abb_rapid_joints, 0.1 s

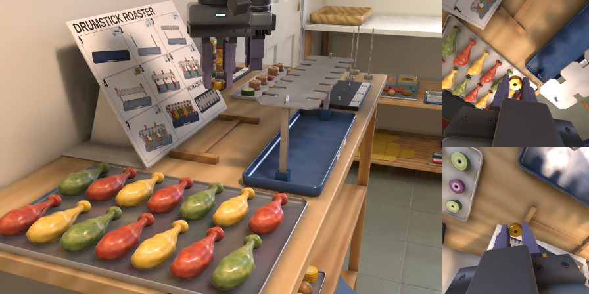R joints 74 25 -119 82 -52 -10 -69, 457 -173 131, 1 0 -100, -59 81 0, 25. L joints 57 43 -87 101 -74 -27 84, 396 214 186, 1 0 -100, -86 -51 -1, 24. Torso joints 711. Base. Camera 83 1008 397, 34 -87 -36, -93 -36 0
T_ROB_R: MoveAbsJ [74.2,25.4,-119.4,82.0,-52.0,-9.7,-69.2], vmax, fine, tool0;
T_ROB_R: g_MoveTo 24.8;
T_ROB_L: MoveAbsJ [57.0,43.4,-87.1,101.0,-73.6,-27.2,83.9], vmax, fine, tool0;
T_ROB_L: g_MoveTo 23.9;
Set_torso [710.9];
Set_base [0.0,0.0,0.0];

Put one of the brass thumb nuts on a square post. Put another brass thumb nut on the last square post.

T_ROB_R: MoveAbsJ [82.1,27.1,-124.1,91.0,-52.5,-7.6,-88.6], vmax, fine, tool0;
T_ROB_R: g_MoveTo 0.0;
T_ROB_L: MoveAbsJ [58.8,44.4,-90.2,105.1,-73.3,-26.7,102.7], vmax, fine, tool0;
T_ROB_L: g_MoveTo 0.0;
Set_torso [712.0];
Set_base [-0.1,0.1,0.0];
